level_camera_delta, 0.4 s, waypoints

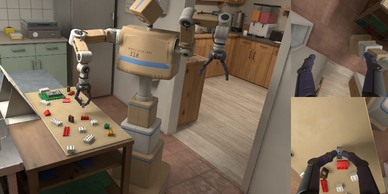R -330 756 1616, -1 100 -1, 99 1 12, 8, tips 0 -13 145, 0 12 146. L 419 448 1463, 0 100 0, -93 0 36, 126, tips 0 75 146, 0 -74 147. Base. Camera 831, 3 38 92, 100 -9 0

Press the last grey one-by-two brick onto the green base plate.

R390496602501558499492t500528483i500458470 L500500500500500500500 B500500500
